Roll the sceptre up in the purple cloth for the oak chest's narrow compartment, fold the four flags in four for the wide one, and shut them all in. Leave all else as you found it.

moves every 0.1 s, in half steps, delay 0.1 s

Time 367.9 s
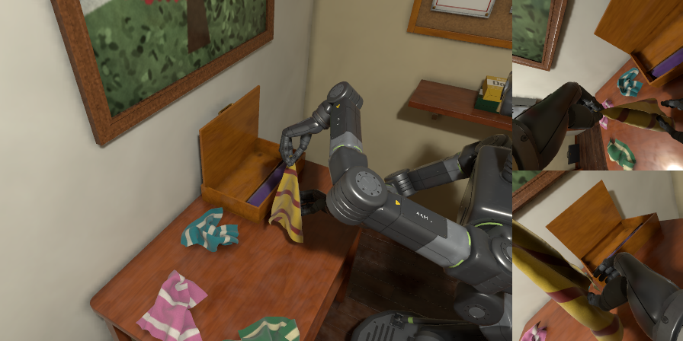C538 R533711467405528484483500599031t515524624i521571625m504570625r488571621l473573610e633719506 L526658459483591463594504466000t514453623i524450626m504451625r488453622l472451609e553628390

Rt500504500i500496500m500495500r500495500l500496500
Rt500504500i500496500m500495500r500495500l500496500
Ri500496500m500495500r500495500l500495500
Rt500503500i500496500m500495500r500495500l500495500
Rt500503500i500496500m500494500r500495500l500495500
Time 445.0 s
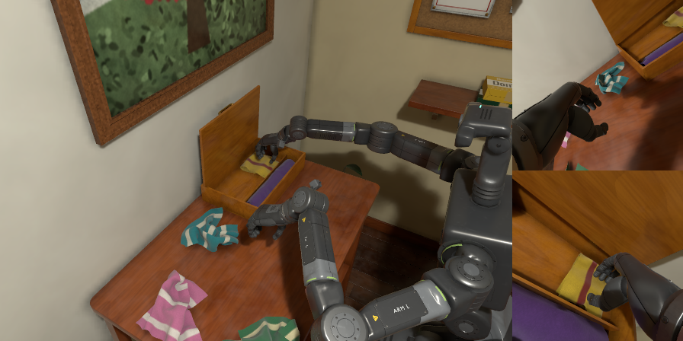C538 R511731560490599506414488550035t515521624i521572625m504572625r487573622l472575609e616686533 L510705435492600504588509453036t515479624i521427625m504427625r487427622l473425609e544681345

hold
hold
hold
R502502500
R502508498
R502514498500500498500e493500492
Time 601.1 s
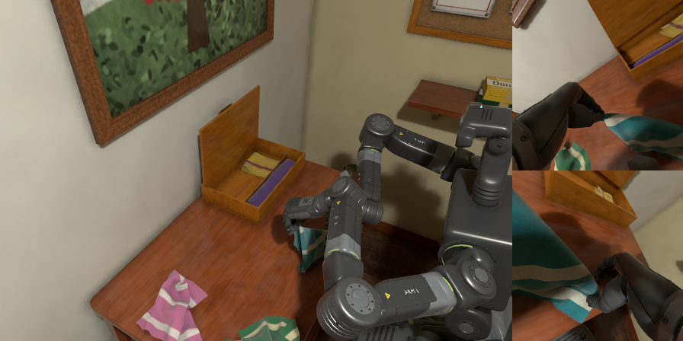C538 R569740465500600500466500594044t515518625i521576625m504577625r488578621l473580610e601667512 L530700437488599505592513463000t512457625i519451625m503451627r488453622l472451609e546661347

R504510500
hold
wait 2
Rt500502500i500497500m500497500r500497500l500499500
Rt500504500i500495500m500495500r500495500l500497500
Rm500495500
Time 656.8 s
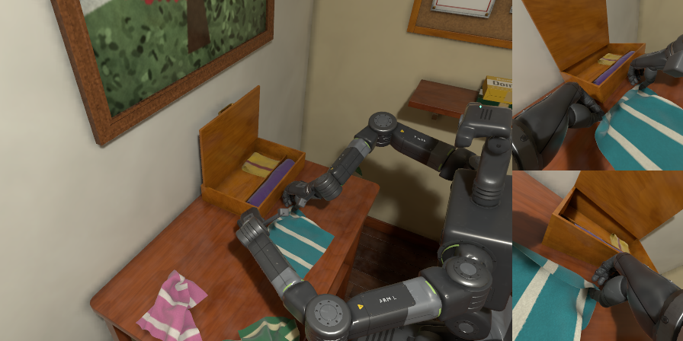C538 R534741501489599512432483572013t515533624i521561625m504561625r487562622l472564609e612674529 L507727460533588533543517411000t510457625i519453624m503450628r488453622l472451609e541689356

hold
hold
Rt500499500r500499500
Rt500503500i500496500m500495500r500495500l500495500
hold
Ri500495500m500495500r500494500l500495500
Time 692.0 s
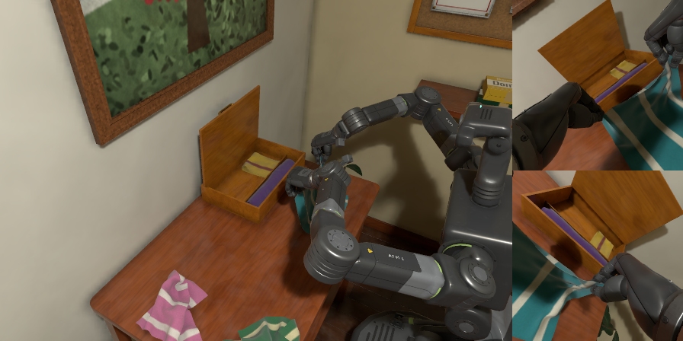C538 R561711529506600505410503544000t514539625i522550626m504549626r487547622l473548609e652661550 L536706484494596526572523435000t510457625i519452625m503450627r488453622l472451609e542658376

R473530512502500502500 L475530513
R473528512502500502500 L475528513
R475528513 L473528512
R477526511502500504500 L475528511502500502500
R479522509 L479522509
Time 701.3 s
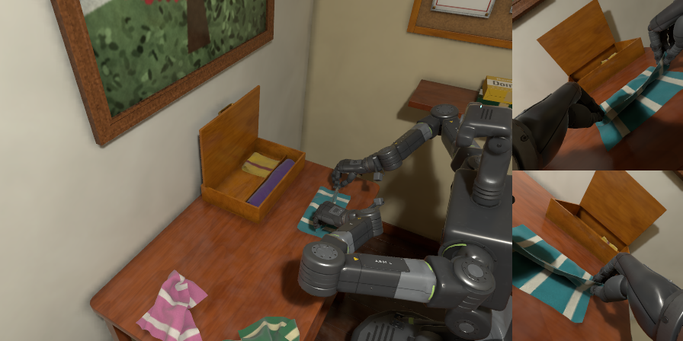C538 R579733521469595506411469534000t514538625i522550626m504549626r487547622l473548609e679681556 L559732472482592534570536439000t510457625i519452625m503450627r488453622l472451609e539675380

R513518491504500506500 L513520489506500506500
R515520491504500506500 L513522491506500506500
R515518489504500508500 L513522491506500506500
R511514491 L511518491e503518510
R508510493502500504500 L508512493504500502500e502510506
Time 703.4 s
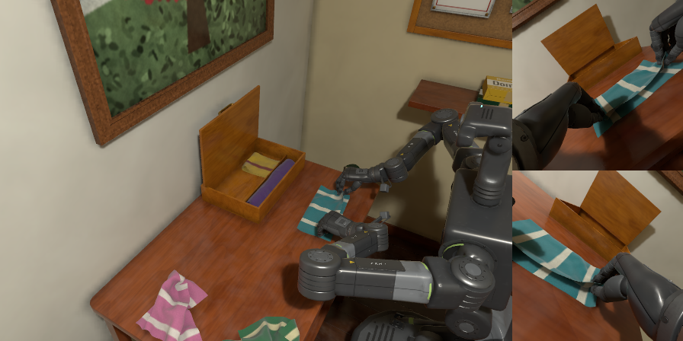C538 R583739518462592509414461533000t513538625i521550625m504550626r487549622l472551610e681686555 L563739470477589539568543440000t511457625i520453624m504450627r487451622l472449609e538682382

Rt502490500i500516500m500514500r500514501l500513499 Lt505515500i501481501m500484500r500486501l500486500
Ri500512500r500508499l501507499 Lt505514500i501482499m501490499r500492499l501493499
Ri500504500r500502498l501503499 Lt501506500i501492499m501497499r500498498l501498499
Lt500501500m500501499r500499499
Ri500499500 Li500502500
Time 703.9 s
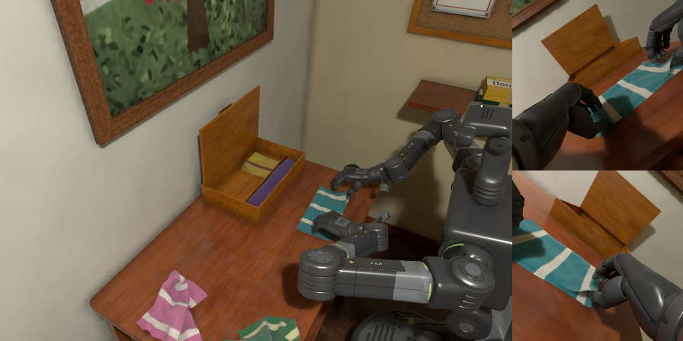C538 R583739518462592509414461533022t516529624i521566626m504565625r487565621l472567609e681686555 L563739470477589539568543440024t516473625i521434625m504434625r487435621l472433609e538682382

R502496498 L502496498
hold
R502494498
L500496496
Rt499501500
R500496496 L500496498
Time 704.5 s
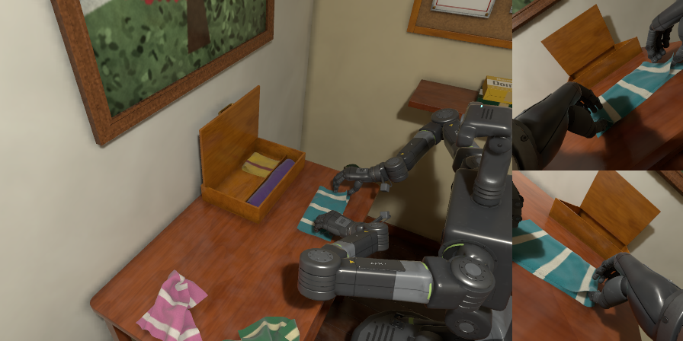C538 R583739518462592509414461533022t516528624i521565626m504565625r487565621l472567609e682686555 L563739470477589539568543440022t515472625i521435625m504435625r487435622l472433609e538682382

L502496498
hold
hold
hold
R504496496498500496500 L502498496
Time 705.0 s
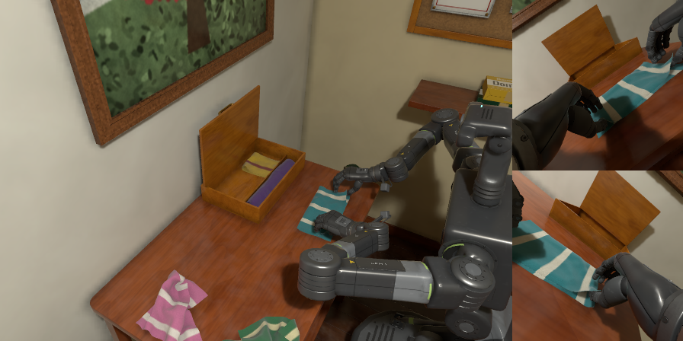C538 R583739518462592509414461533021t515529624i521565626m504565625r487565621l472567609e682686555 L563738470477589539568543440022t515472625i521435625m504435625r487435622l472433609e538682382

R510496497496500492500 L506496494498500498500
R516494495495500488500 L511496491496500496500
R518494493495500484500 L513494489496500494500
R518492495493500482500 L511492489494500494500
R516488497493500484500 L509488489494500494500
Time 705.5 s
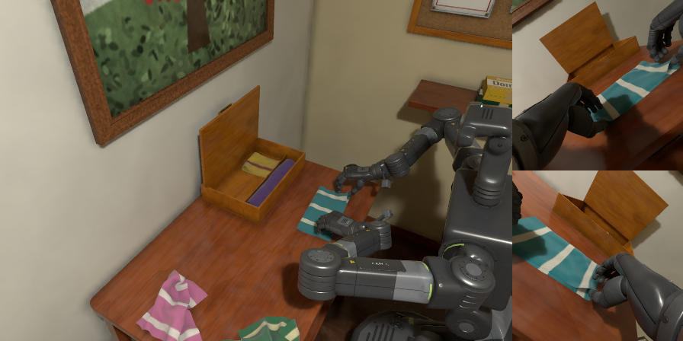C538 R587738517472596505410472535021t515529624i521565626m504565625r487565621l472567609e683684555 L565738468480591536569539440022t515472625i521435625m504435625r487435622l472433609e538682382

R514478499495500488500 L507480490494500494500
R512472499497500490500 L505472490495500492500
R510468501497500490500 L503468490493500492500e501462486
R508468500496500492500 L501468490493500492500e505462490
R506472502498500494500e504484498 L502474492494500494500
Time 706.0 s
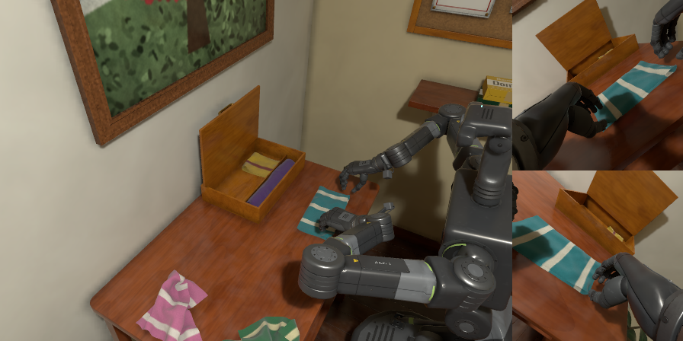C538 R590732517482598501408483536021t515529624i521565626m504565625r487565621l472567609e685680555 L566732466486594531572531437022t515472625i521435625m504435625r487435622l472433609e539676379

R504480500500500494500e498486500 L502480494496500496500
Re498490502 L500488496498500498500
hold
R500496498
hold
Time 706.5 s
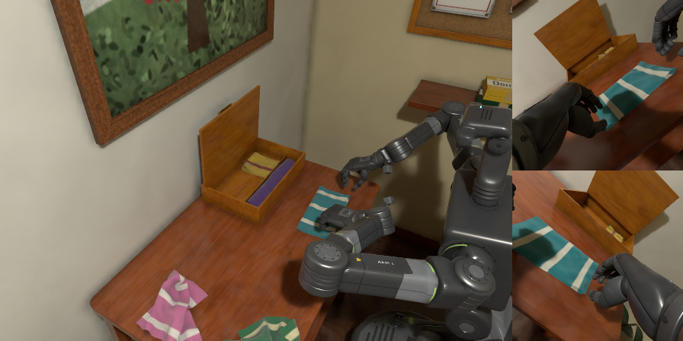C538 R591729518486599500408487536021t515529624i521565626m504565625r487565621l472567609e685678555 L567729465489595528572527437022t515472625i521435625m504435625r487435622l472433609e539671378

Rt500497500i500502500m500502500r500503500l500503500 L500496494t500503500i500497500m500497500r500497500l500497500
R496496498500494500500t500491500i500508500m500508500r500508500l500508500 L489494483498498500500t500506500i500494500m500494500r500494500l500494500
R490494495500488498500t500489500i500511500m500511500r500511500l500511500 L474490466496496498500
R484490495500480498500 L459484447494494498500e505482420
R478488493500472498500 L446478433492492496500e514478401
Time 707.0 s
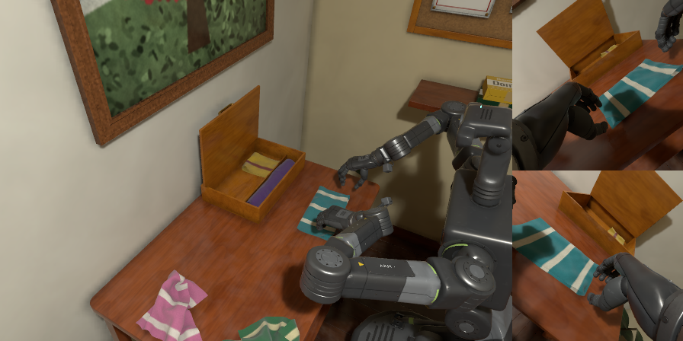C538 R590729518487599499405487530038t515521624i521573626m504574625r487574621l472576609e685677555 L563728461489596526574525437032t515477625i521430625m504430625r487429622l472427609e539671373

R478486495500470496500 L442476426492492496500e523478391
R478486495500470496500 L442476426492492496500
R476486493500470498500 L442474426490492497500
R477490491500470498500 L442478426490492495500
R479490491502470498500 L440478426492492496500
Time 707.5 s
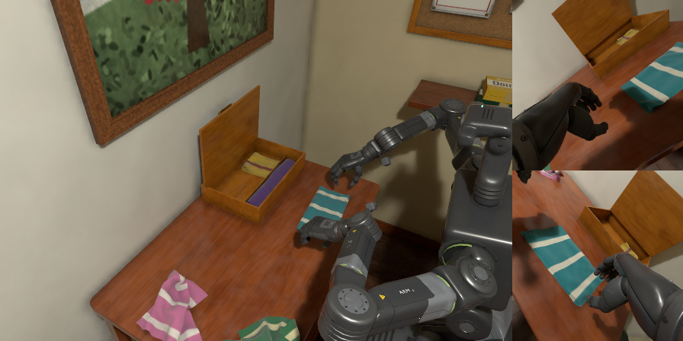C538 R584726516490599496401490503043t515518624i521576626m504576625r487577621l472579609e682675555 L548722441491598518579518441033t515478625i521429625m504429625r487429622l472427609e545666346

R479492489502470498500 L440480426492492498500
R481494487502470498500 L443484424492492498500
R481496487502468496500 L443490424494492498500
R483498485502468496500 L445492424494494498500
R483500483504468496500 L443492422494494500500
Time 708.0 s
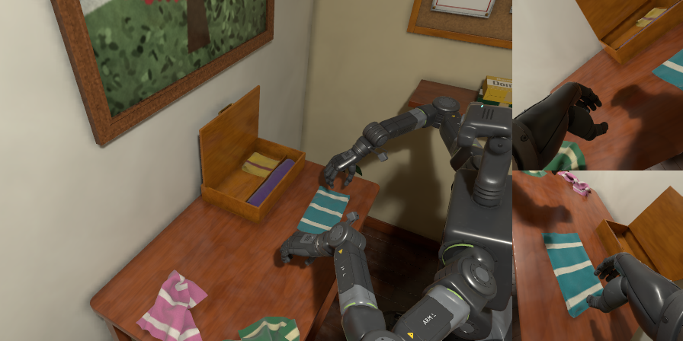C538 R578725513494600496404493474043t515518624i521576626m504576625r487577621l472579609e675673555 L532719421494599511584511446033t515478625i521429625m504429625r487429622l472427609e557670324

R483500481504468498500 L443492424494494500500
R483502479504468498500 L443494422494494498500e541514458
R483504479504468498500 L445494424494494498500
R485504481502468496500 L445494422494494500500
R485506481502468496500 L445496422494494500500
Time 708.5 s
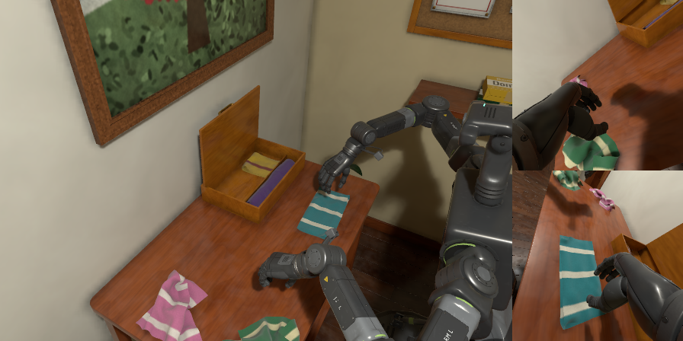C538 R573726508498600498415497447043t515518624i521576626m504576625r487577621l472579609e665672555 L517717401495600506586507450033t515478625i521429625m504429625r487429622l472427609e568675313

R485504481504468498500 L443494422496494500500
R485508479502468498500 L445496422496496498500
R485512477502470498500 L447500421496498498500
R486514475500470500500 L449502421496500498500
R487516475500470500500 L451502421496500496500
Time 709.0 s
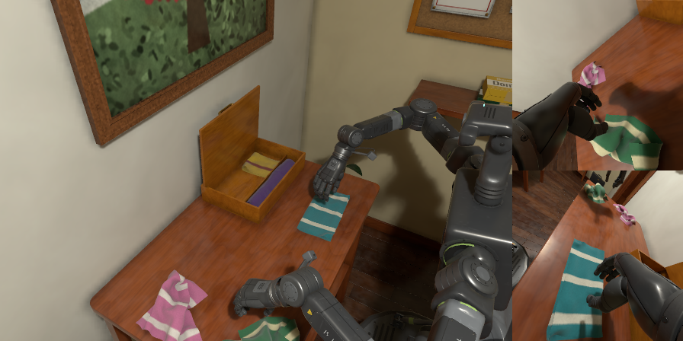C538 R569729502501600500434501425043t515518624i521576626m504576625r487577621l472579609e654674553 L501717380497600502588504453033t515478625i521429625m504429625r487429622l472427609e574679308

R489518477500472500500e462510492 L451504419
R491520479500472502500e466512492 L453504423498500498500
R493516484500476502500e472512492 L462502438498500498500
R495508488500484500500 L473496456
R500506494500492500500 L487500477
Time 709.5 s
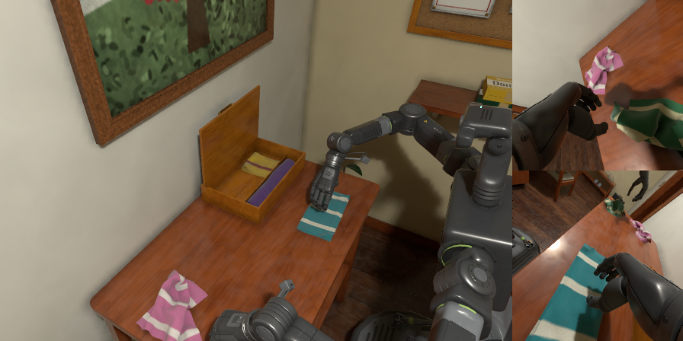C538 R565733497500600500454500411043t515518624i521576626m504576625r487577621l472579609e645678551 L489719361501600501588500453033t515478625i521429625m504429625r487429622l472427609e576681307

hold
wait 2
R502498500
hold
L504496502
R502498502 L504494504
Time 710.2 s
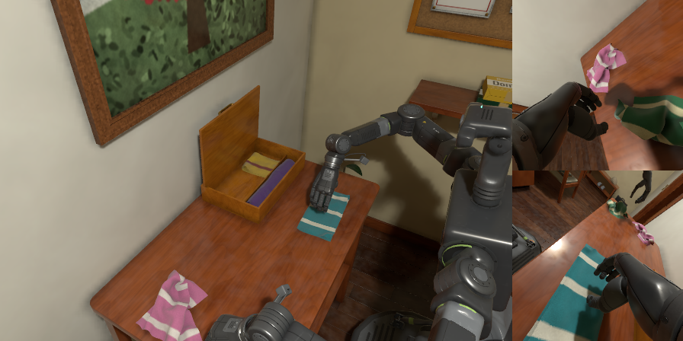C538 R565734496500600500456500410043t515518624i521576626m504576625r487577621l472579609e643678551 L488719359500600500588500453033t515478625i521429625m504429625r487429622l472427609e575681307

hold
hold
R504498502
hold
R502500500
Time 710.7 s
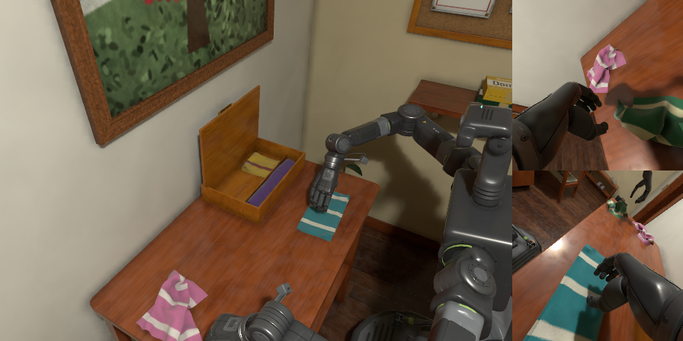C538 R565734496500600500456500410043t515518624i521576626m504576625r487577621l472579609e644678551 L488719359500600500588500453033t515478625i521429625m504429625r487429622l472427609e575681307

R502506500
R502514502
R504522502
R504526500
R502526500
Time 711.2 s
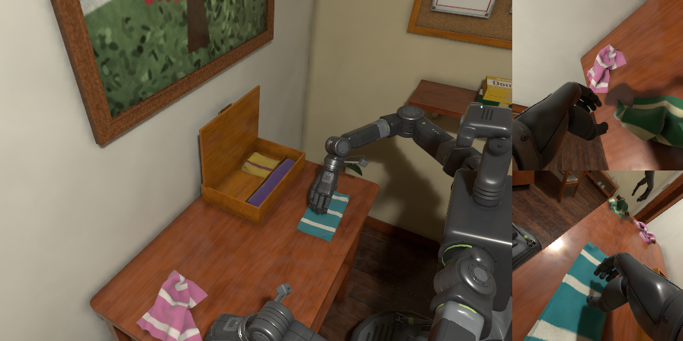C538 R565738497500600500456500410043t515518624i521576626m504576625r487577621l472579609e644680551 L488719359500600500588500453033t515478625i521429625m504429625r487429622l472427609e575681307

R502522500
R502518502
R502510502
R504508502
hold
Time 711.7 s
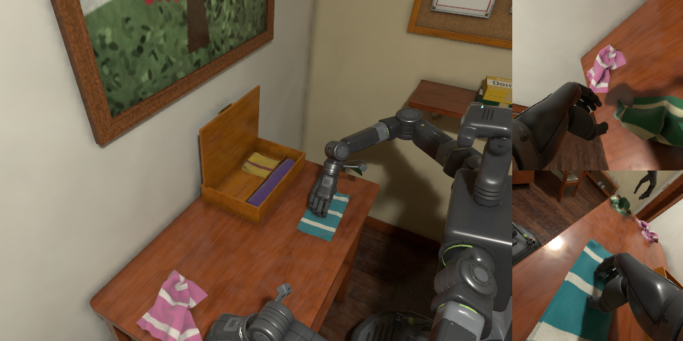C538 R565742496499600500456500410043t515518624i521576625m504576625r487577621l472579609e643683551 L488719359500600500588500453033t515478625i521429625m504429625r487429622l472427609e575681307

L502498502
hold
Rt500506500i500495500m500495500r500495500l500495500
hold
Ri500495500m500495500l500495500
Rt500505500i500495500m500495500r500495500l500495500
Rt500505500i500495500m500495500r500495500l500495500
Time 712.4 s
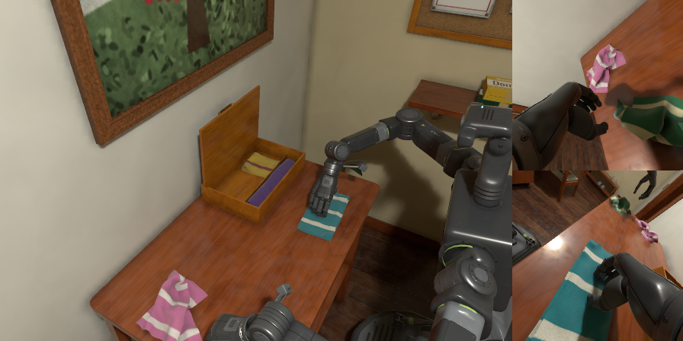C538 R565742496499600500456500410036t515521624i521573625m504572625r487572621l472574609e643683551 L488719359500600500588500453033t515478625i521429625m504429625r487429622l472427609e575681307

Ri500494500m500495500l500495500
Rt501505500i500494500m500495500r500495500l500495500
Rt501506500i500494500m500495500r500495500l500495500
Ri500494500m500495500l500495500
Rt500506500i500494500m500495500r500495500l500495500
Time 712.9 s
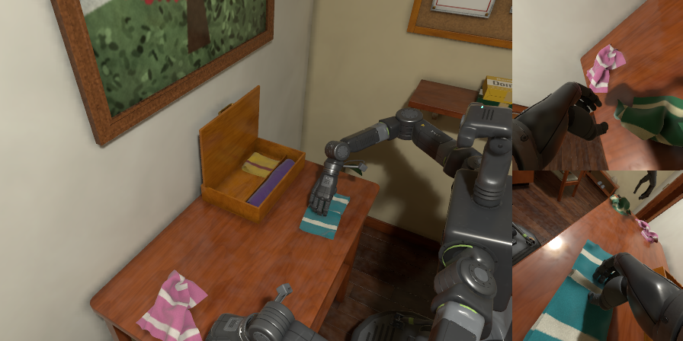C538 R565742496499600500456500410025t515525625i521567626m504564625r487565621l472566609e643683551 L488719359500600500588500453033t515478625i521429625m504429625r487429622l472427609e575681307

R504510502t500506500i500494500m500495500r500495500l500495500
Rt500507500i500493500m500495500r500495500l500495500
Rt500507499i500493499m500495500r500495500l501495500
Rt500508499i500493499m500495500r500495500l501495500
Rt500504499i500494500m500495500r500495500l500495500
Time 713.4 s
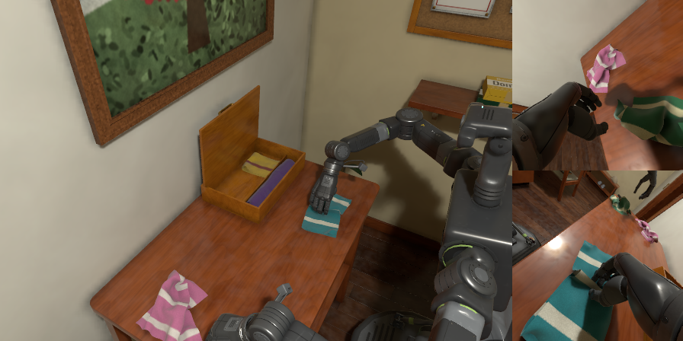C538 R565742497499600501456500410011t515531625i521558626m504557625r487558621l472559609e643682551 L488719359500600500588500453033t515478625i521429625m504429625r487429622l472427609e575681307

Rt501502500i500495500m500495500r500495500l500495500
Ri500494500m500495500r500495500l500495500
Ri500494499m500495500r500495500l500495500
Rt501506499i500497499m500499500r500495500
Rt502515496i499493497m500497498
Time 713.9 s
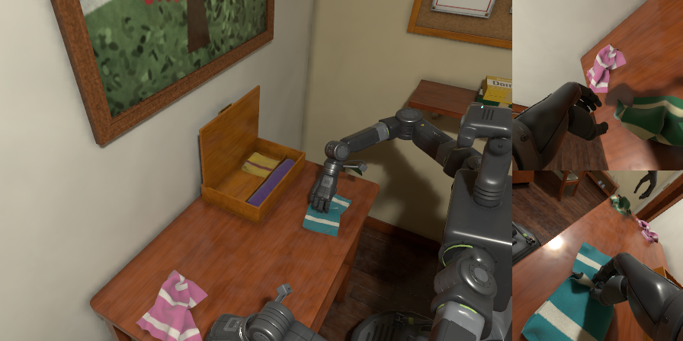C538 R565742496499600501456500410002t515533625i521551626m504550626r487550622l472551609e643682551 L488719359500600500588500453033t515478625i521429625m504429625r487429622l472427609e575681307

Rt502523492i499490496m501495497
Rt503526491i498488495m501494497
Rm501493497
hold
Ri501488495
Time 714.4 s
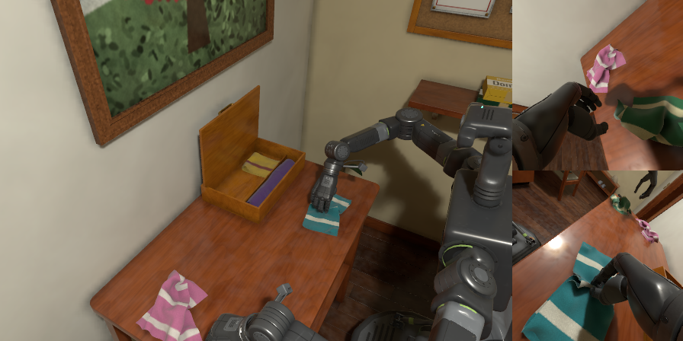C538 R565742497500600501456501410000t514534625i518549625m505550625r487547622l472549609e643682550 L488719359500600500588500453033t515478625i521429625m504429625r487429622l472427609e575681307

Rt504526490
hold
hold
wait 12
R502494502
R502478502
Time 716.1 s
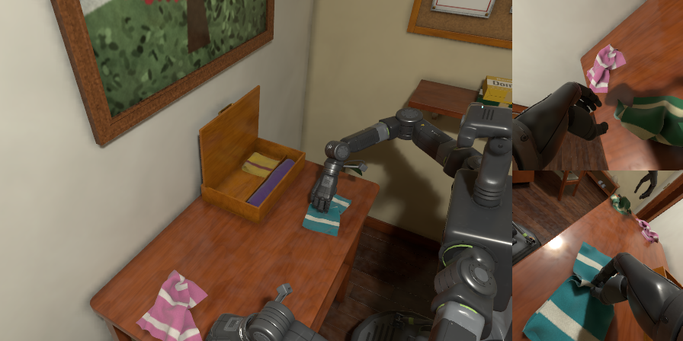C538 R565742497500600501456501410000t514535625i519551626m505550626r487547622l472549609e643682551 L488719359500600500588500453033t515478625i521429625m504429625r487429622l472427609e575681307

R502452500e502474500
R504434500e504466500
R504428500e500468498
R502428500e500470498
R500428502500504500500e502472498
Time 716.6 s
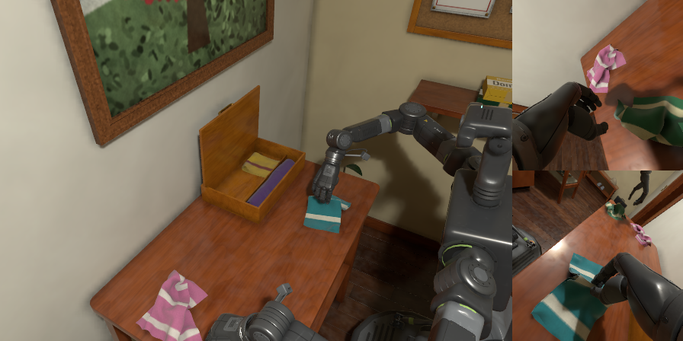C538 R565728497500600501456500410000t514536625i519551626m505550626r487547622l472549609e644677551 L488719359500600500588500453033t515478625i521429625m504429625r487429622l472427609e575681307

R500430506500508500500e504472498
R499430510500514498500e508468498
R497430512500520500500e508462496
R495432518500524500500
R495438524500524500500
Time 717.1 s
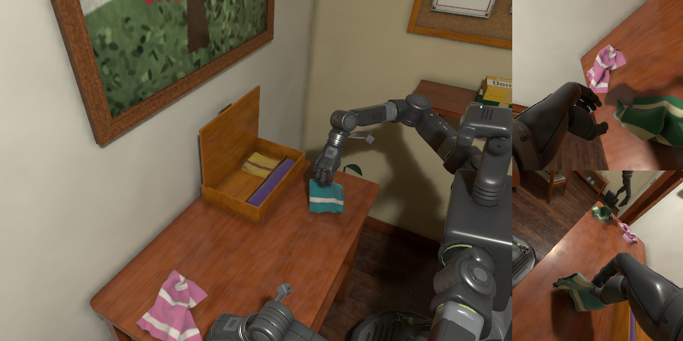C538 R564710499500600501445501416000t514536625i519551626m505550626r487547622l472549609e646668550 L488719359500600500588500453033t515478625i521429625m504429625r487429622l472427609e575681307

R495456524500526500500
R497476522500528500500
R499488520500528500500
R497490522500528500500
R497492524500528502500
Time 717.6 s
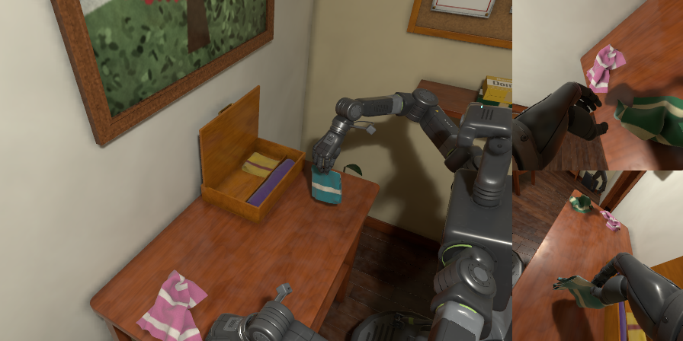C538 R563701504500600500427501432000t514536625i519551626m505550626r487547622l472549609e650663550 L488719359500600500588500453033t515478625i521429625m504429625r487429622l472427609e575681307

R496496526500528500500e518488501
R496496528500528500500e516488501
R496494528500528500500e514490501
R498496528500528502500e514492501
R496496528500528502500e512486499
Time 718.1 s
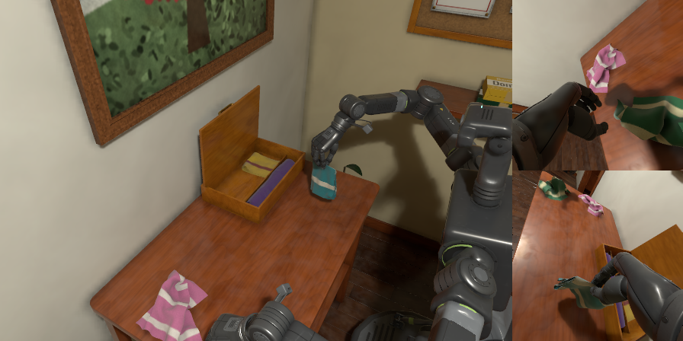C538 R561700511500600500412500453000t514536625i519551626m505550626r487547622l472549609e654661551 L488719359500600500588500453033t515478625i521429625m504429625r487429622l472427609e575681307

R498496528500528500500e510488499
R496494526502528500500e506490498
R496496526502528500500
R496496526500526500500
R496496528500528500500
